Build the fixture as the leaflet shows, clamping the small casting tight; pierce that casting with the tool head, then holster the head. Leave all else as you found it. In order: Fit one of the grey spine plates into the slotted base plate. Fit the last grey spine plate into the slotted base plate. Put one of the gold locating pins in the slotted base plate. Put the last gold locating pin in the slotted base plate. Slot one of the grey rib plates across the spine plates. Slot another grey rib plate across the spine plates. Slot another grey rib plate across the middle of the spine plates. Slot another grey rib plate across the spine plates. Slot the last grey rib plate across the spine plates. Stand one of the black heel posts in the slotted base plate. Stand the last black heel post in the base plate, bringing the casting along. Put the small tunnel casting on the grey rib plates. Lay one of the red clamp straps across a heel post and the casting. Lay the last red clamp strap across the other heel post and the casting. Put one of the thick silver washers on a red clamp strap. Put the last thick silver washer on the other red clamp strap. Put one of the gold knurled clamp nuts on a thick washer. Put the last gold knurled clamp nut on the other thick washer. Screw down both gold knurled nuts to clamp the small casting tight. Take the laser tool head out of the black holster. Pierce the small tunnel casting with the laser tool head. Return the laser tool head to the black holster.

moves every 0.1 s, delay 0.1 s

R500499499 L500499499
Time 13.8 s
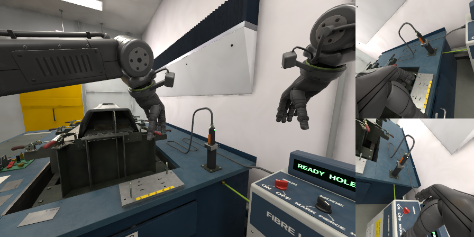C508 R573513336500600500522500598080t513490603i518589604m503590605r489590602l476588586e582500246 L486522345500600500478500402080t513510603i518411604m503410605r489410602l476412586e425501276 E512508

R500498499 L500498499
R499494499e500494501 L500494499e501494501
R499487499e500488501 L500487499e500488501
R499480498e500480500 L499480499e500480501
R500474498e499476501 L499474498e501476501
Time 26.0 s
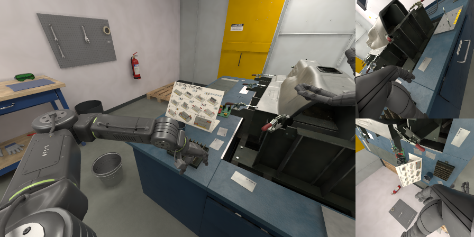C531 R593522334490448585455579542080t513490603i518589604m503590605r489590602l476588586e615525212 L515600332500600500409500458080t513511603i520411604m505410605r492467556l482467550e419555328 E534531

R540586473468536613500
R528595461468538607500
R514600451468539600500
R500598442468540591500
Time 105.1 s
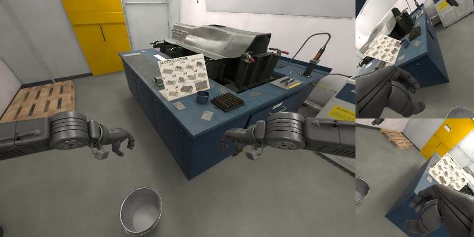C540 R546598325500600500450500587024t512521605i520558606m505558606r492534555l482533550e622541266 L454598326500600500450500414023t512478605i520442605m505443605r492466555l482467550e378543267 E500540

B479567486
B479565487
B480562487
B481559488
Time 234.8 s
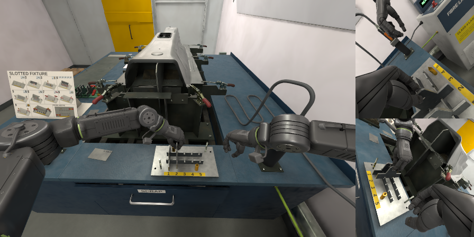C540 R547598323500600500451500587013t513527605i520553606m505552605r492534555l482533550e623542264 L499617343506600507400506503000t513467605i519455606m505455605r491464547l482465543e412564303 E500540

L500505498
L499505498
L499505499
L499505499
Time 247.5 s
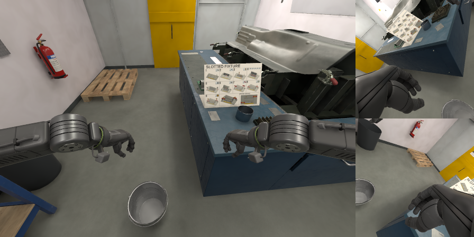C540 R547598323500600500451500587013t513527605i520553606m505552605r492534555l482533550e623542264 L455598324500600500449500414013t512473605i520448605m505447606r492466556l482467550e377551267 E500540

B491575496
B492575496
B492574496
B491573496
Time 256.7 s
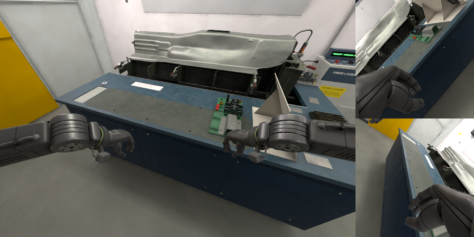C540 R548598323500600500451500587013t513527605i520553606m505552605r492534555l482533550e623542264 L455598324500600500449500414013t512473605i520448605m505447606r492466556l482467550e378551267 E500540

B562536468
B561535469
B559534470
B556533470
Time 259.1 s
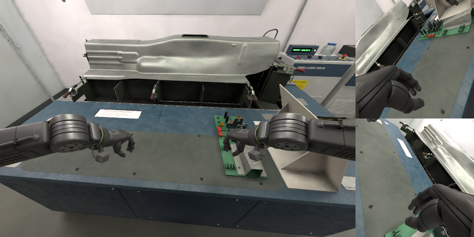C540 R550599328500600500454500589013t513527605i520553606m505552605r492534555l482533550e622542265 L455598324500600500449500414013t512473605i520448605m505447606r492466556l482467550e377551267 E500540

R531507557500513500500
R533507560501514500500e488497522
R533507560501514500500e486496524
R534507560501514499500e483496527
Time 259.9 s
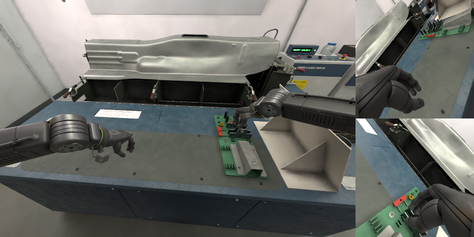C540 R572604369500600499484501599013t513527605i520553606m505552605r492534555l482533550e612541282 L455598324500600500450500414013t512473605i520448605m505447606r492466556l482467550e377551267 E500540

R533507561501515500500
R534507561501515499500
R533508559501514499500
R527512549502511499500
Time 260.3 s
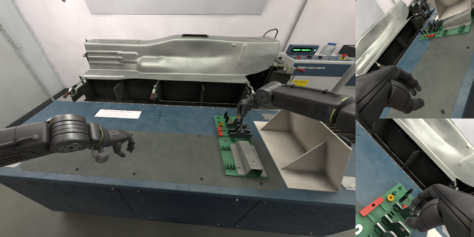C540 R584607390499600498500502600013t513527605i520553606m505552605r492534555l482533550e600547295 L455598324500600500450500414013t512473605i520448605m505447606r492466556l482467550e377551267 E500540

R519515536502509499500
R511512520
hold
hold
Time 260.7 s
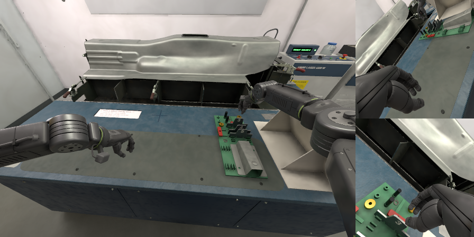C540 R589611399500600499508501600013t513527605i520553606m505552605r492534555l482533550e590554302 L455598324500600500450500414013t512473605i520448605m505447606r492466556l482467550e377551266 E500540

hold
hold
hold
R501510498
R501521497
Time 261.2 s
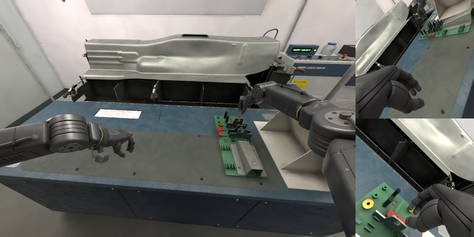C540 R589611399500600500508500600013t513527605i520553606m505552605r492534555l482533550e590555302 L455598324500600500449500414013t512473605i520448605m505447606r492466556l482467550e377551267 E500540

R502527497500501500500
R501526497
R500523497
R500520498
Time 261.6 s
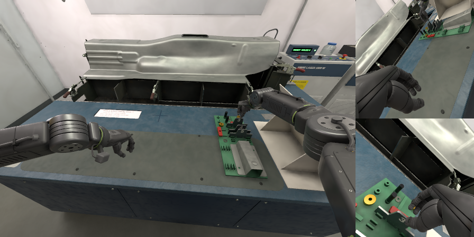C540 R590620399500600500509500600013t513527605i520553606m505552605r492534555l482533550e589560302 L455598324500600500449500414013t512473605i520448605m505447606r492466556l482467550e377551267 E500540

R500514498
hold
hold
hold
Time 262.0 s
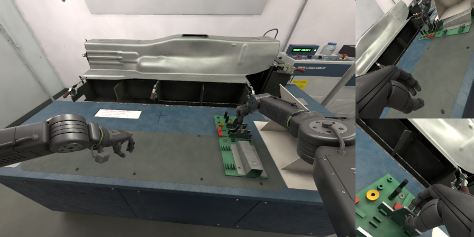C540 R590625399500600500509500600013t513527605i520553606m505552605r492534555l482533550e587562303 L455598324500600500449500414013t512473605i520448605m505447606r492466556l482467550e377551267 E500540

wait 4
R500498498
hold
hold
hold
Rt500504500i500495500m500497500
Rt500507500i500493500m500495500
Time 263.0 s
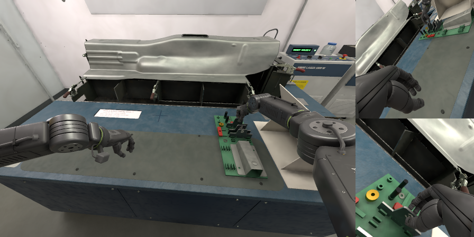C540 R590624399500600500509500600013t513527605i520552606m505552605r492534555l482533550e588562303 L455598324500600500449500414013t512473605i520448605m505447606r492466556l482467550e377551267 E500540

Ri500493500m500495500
Rt500507499i500493499m500495499
Rt500501499i500497499m500495500
Rt500504499i499496499m500499500
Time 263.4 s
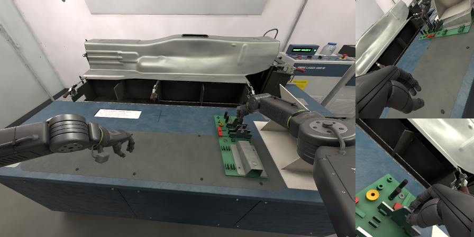C540 R590624399500600500509500600002t513532605i521546606m505547605r492534555l482533550e588562303 L455598324500600500449500414013t512473605i520448605m505447606r492466556l482467550e377551267 E500540

Rt501511496i498494498m500497498r500500499l500500499
Rt502519493i498491497m500495496r500500497l500500498
Rt502521491i498489495m499492495
Rt502520492l500500498
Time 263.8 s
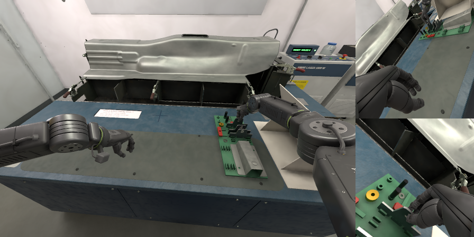C540 R590624399500600500509500600000t513533605i520545606m506546605r492534554l482533549e588562303 L455598324500600500449500414013t512473605i520448605m505447606r492466556l482467550e377551267 E500540

Rm499493496r500500498l501500498
R499491498r500500498e500492499 L499499499
R499476498r500500498l500500498 L497499498
R500460498 L496499498
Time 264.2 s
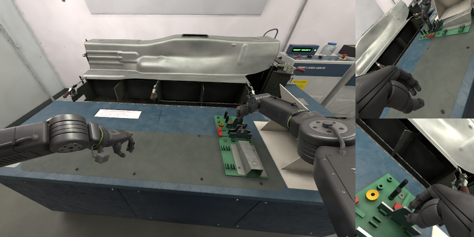C540 R590623399500600500509500600000t513533605i522545606m505546605r492534551l483533546e588559303 L455598324500600500450500414013t512473605i520448605m505447606r492466556l482467550e377551266 E500540

R500447497m500493497r500500498l500500498
R498443494500499500500
R494444488500498500500
R487454476500494500500t503519492m500491495r500501498l500501499e525466480
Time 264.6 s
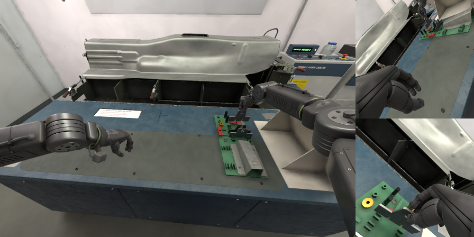C540 R589606398500600500509500600000t512533605i522544605m505547605r492534549l482533544e593549300 L454597323500600500449500414013t512473605i520448605m505447606r492466556l482467550e377551265 E500540

R478470459500491500500e535468470
R471485445500488500500e540476464
R466495437500486501500e538483462
R465498436499485501500
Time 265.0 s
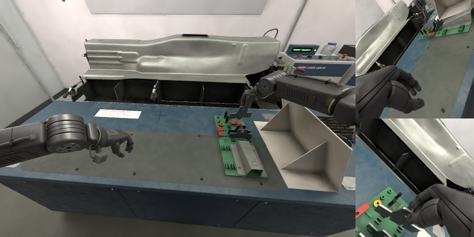C540 R582597385501600501498499600000t513533605i522544605m506547605r492535548l482534544e606540288 L454598323500600500449500414013t512473605i520448605m505447606r492466556l482467550e377551265 E500540

R464500436499485501500
R464501437499485501500
R464501437499485501500
R464500436499485501500t504520492i495489496r500501499l500501499
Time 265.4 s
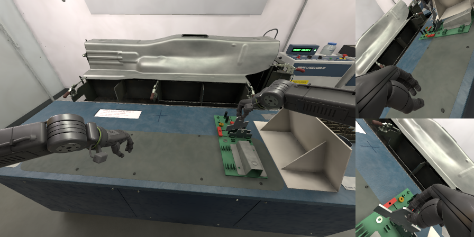C540 R570597364500600502481498598000t513533605i522544605m507547605r492535548l482534544e615539277 L454598324500600500449500414013t512473605i520448605m505447606r492466556l482467550e377551266 E500540

R464500436499485500500e515502476
R465500436498485500500e513501478
R465501437498485500500e510502482
R465501438499486501500e509504484
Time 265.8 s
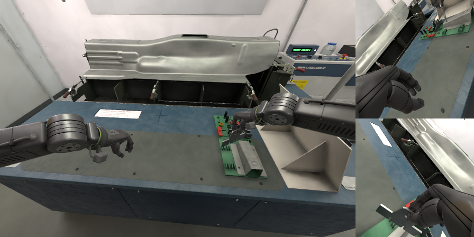C540 R558597343501600502465499594000t513533605i519545606m506546605r492536547l482535543e620540268 L454598324500600500449500414013t512473605i520448605m505447606r492466556l482467550e377551266 E500540

R467501441499486501500
R474500452499489501500
R484500471
R493500487499497500500
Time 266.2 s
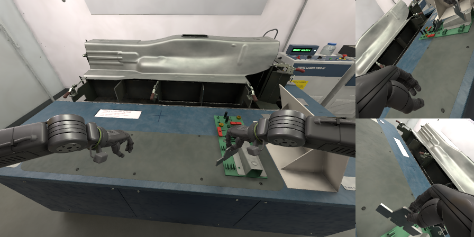C540 R548598325500600502452499588000t513533605i519545606m506546605r492536547l482535543e623542265 L454598324500600500449500414013t512473605i520448605m505447606r492466556l482467550e377551266 E500540

hold
hold
hold
hold
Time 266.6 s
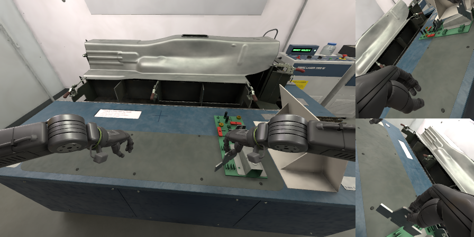C540 R546598323500600501450499587000t513533605i519545606m506546605r492536547l482535543e622542265 L454599324500600500449500414013t512473605i520448605m505447606r492466556l482467550e377551266 E500540

hold
hold
R500500500
hold
hold
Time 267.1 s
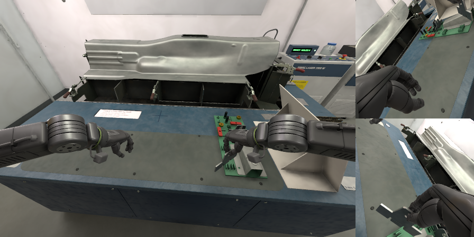C540 R546599324500600501450499587000t513533605i519545606m506546605r492536547l482535543e622542265 L454599324500600500450500414013t512473605i520448605m505447606r492466556l482467550e377551266 E500540

hold
hold
B502494500
B507482501
L502499500 B512469502
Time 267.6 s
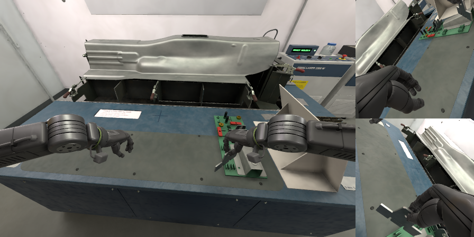C540 R547598324500600501450499587000t513533605i519545606m506546605r492536547l482535543e625542266 L455599324500600500449500414013t512473605i520448605m505447606r492466556l482467550e380551267 E500540

B515459503
B518450503
B521444503
B522441503
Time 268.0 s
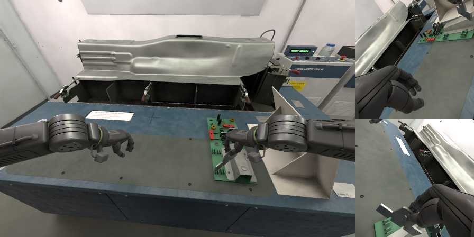C540 R547599324500600501450499587000t513533605i519545606m506546605r492536547l482535543e626542266 L454598324500600500449500414013t512473605i520448605m505447606r492466556l482467550e380551267 E500540

Ri498489495 B522442504
B521445504
R499498498 B519451503
B515459502
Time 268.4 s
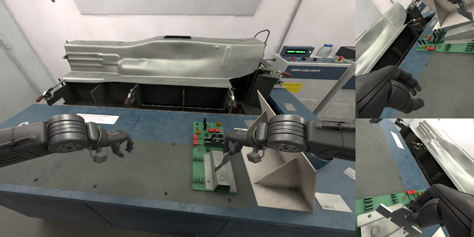C540 R546599324500600501450499587000t513533605i520545606m506546605r492536547l482535543e624542266 L454598324500600500450500414013t512473605i520448605m505447606r492466556l482467550e378551266 E500540

B511470502
B506483501
hold
hold
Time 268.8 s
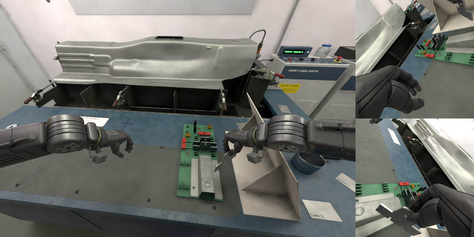C540 R546599323499600501450499587000t513533605i520545606m506546605r492536547l482535543e621542265 L453598323499600500450500414013t512473605i520448605m505447606r492466556l482467550e375551265 E500540

hold
hold
hold
hold
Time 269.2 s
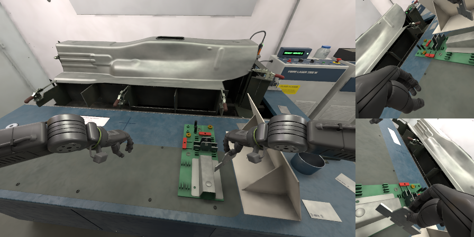C540 R547599324500600501450499587000t513533605i520545606m506546605r492536547l482535543e623542265 L454598324500600500450500414013t512473605i520448605m505447606r492466556l482467550e377551266 E500540

hold
hold
L516501507500498500500
Ri498490496m498491496 L533504516500495500500
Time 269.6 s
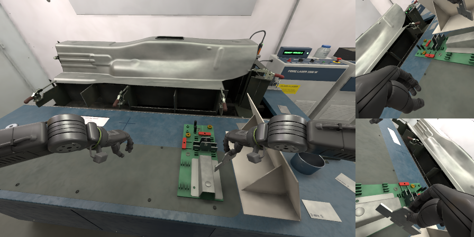C540 R546599323500600501450499587000t513533605i520545606m506546605r492536547l482535543e623542265 L454598324500600500450500414013t512473605i520448605m505447606r492466556l482467550e378551267 E500540

L549506523500493500500
L555507526500492500500
L558506526501491500500e550496560
L559506526501491500500
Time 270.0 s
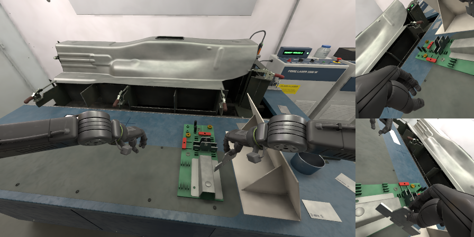C540 R546599323500600501450500587000t513533605i521545606m505546605r492536547l482535543e622542265 L470601332500600499456499410013t512473605i520448605m505447606r492466556l482467550e391550287 E500540

L559506527501491500500
L559506527501492499500
L558506527501491499500
L558507527501491499500e564505532
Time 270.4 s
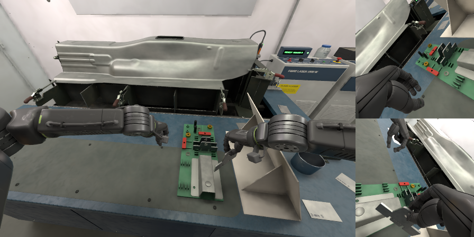C540 R546598323500600501450499587000t513533605i521545606m505546605r492536547l482535543e622542265 L490603341499600499466499406013t512473605i520448605m505447606r492466556l482467550e411550303 E500540

L558506527501491499500e565497526
L558506527501491500500e569493521
L558506527502492500500e571497516
L558506527502492500500e571505511
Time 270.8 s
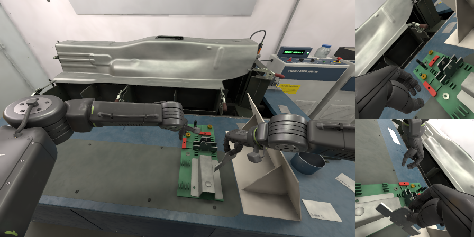C540 R546598323500600501450499587000t513533605i521545606m505546605r492536547l482535543e622542265 L510605351499600499476499403013t512473605i520448605m505447606r492466556l482467550e434549311 E500540

L557507527501491499500e570510505
L554508526501491499500e569517500
L544512521502493499500e558525496
L531514514502495499500
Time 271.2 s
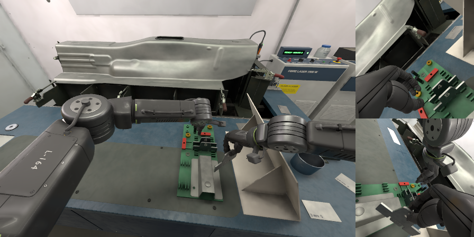C540 R546599323500600501450499587000t513533605i521545606m505546605r492536547l482535543e622542265 L529608360499600499486498401013t512473605i520448605m505447606r492466556l482467550e457554312 E500540

L516512507
hold
hold
hold
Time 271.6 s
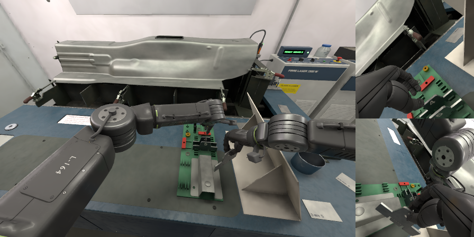C540 R546598323500600501450499587000t513533605i521545606m505546605r492536547l482535543e622542265 L535611363500600500489500401013t512473605i520448605m505447606r492466556l482467550e462557311 E500540

hold
L500511500e505512499
L499522501e505521498
L499528501e506526497
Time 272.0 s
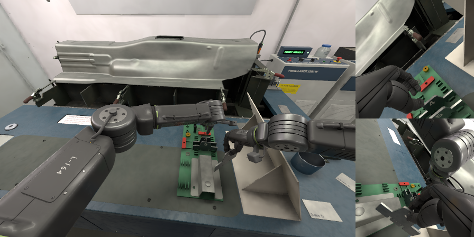C540 R546598323500600501450499587000t513533605i521545606m505546605r492536547l482535543e622542265 L536614363500600500489500401013t512473605i520448605m505447606r492466556l482467550e463561310 E500540

L498527501
L499524500
L499521499e505522496
L499513498
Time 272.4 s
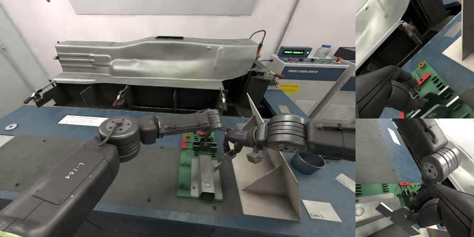C540 R546599323500600501450499587000t513533605i521545606m505546605r492536547l482535543e622542265 L535623364500600500489500401013t512473605i520448605m505447606r492466556l482467550e464568309 E500540

L499507498
hold
hold
hold
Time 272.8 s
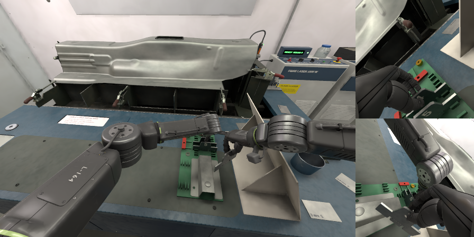C540 R546599323500600501450499587000t513533605i521545606m505546605r492536547l482535543e622542265 L536626364500600500489500401013t512473605i520448605m505447606r492466556l482467550e464571309 E500540

Lt500495499i500502500m500504499
Rt503519492m500492496 Lt500493499i500504500m500506499
Lm500505500
Lt500496500i500504500m500504500
Lt500501500i500504500m500499500
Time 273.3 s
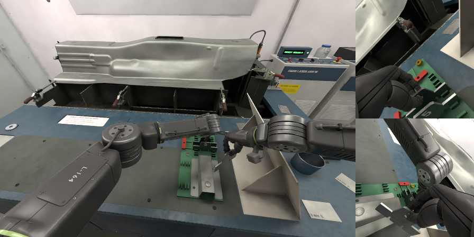C540 R546599323500600501450499587000t513533605i521545606m506546605r492536547l482535543e622542265 L536626364500600500489500401004t512468604i520451605m505452605r492466556l482467550e464570309 E500540

Li500505500m500499500
Lt500499500i499503500m500501500
Lt501491498i499502499m500505499r500500499
Lt502483494i498504498m499508497r500500497l501500498
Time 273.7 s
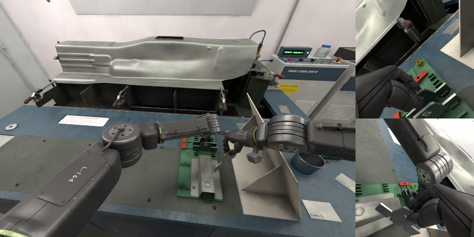C540 R546599323500600501450499587000t513533605i521545606m506546605r492536547l482535543e622542265 L536626364500600500489500401003t512470605i520454606m506453605r492466556l482467550e464570309 E500540

Lt502480492i498507497m499508496
Lt502482492i498508496
Lt502483493i498509496m499509495r500500498l501500498
Lr500500498
Rm498491495 Lr500500498l500500498
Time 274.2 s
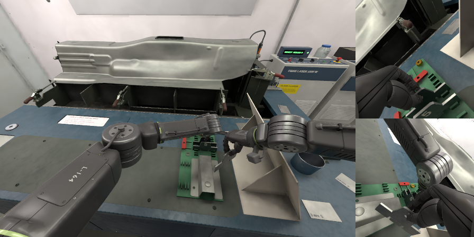C540 R546599323500600501450499587000t513533605i521545606m506546605r492536547l482535543e622542265 L536626364500600500489500401000t512466604i519454605m504454605r492466552l483467547e464570309 E500540

hold
Lt502483493r500500498l500500498
Rm500492496
hold
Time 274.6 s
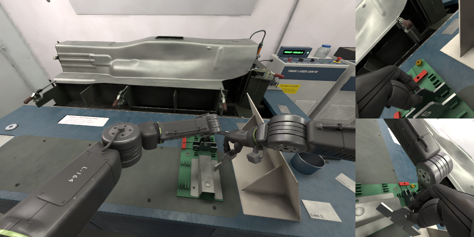C540 R546599323500600501450499587000t513533605i521545606m504546605r492536547l482535543e622542265 L536626364500600500489500401000t512466604i519454605m504454605r492466550l482467545e464570309 E500540

Lr500499498l500499499
L498498499
hold
hold
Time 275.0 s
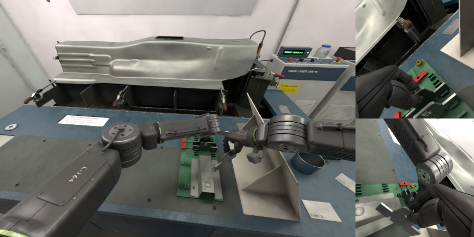C540 R546599323500600501450499587000t513533605i521545606m505546605r492536547l482535543e622542265 L535626364500600500489500401000t512466604i519454605m504454605r492465548l482466544e464570309 E500540

hold
L499484499
L499468499
L499454499
L498447498
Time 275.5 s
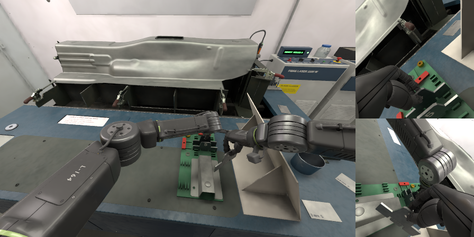C540 R546599323500600501450499587000t513533605i521545606m505546605r492536547l482535543e622542265 L535620364500600500489500401000t512466604i519454605m504454605r492465548l482466544e462567310 E500540

L496444497t501483493r500499499l500499499e496463505
Re499500501 L491446495500501501500e490455504
L477457488500503501500e473451504
L460470480500506501500e454450502
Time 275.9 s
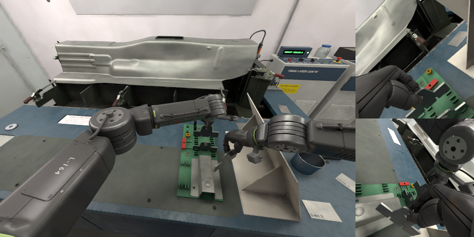C540 R546599323500600501450499587000t513533605i521545606m505546605r492536547l482535543e622542264 L534604363500600500489501401000t512466604i519454605m504454605r492465547l482465543e460557311 E500540

L446484473499507500500e439459499
L439494470499508500500e434473495
L437499469498508500500e430485490
L438500469498509500500e432494486
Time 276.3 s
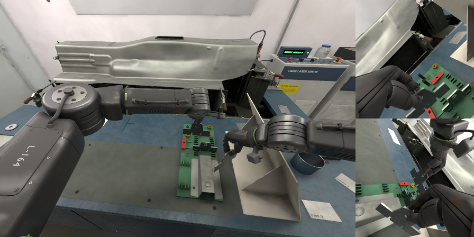C540 R546599323500600501450499587000t513533605i521545606m505546605r492536547l482535543e622542265 L517597355500600502480502402000t512466604i519454605m504454605r492464547l482465543e436542310 E500540

L438500468498509501500e433497481
L438501468499509501500e435499476
L438501468499509501500e434501470
L438501468499509500500
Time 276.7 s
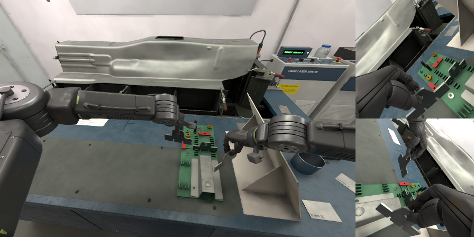C540 R546599323500600501450499587000t513533605i521545606m505546605r492536547l482535543e622542264 L496597345500600501470501405000t512466604i519454605m504454605r492464547l482465543e413541303 E500540

L438500468499509500500
L438500469499509500500
L438501469499509501500t500483493
L439501469499509501500
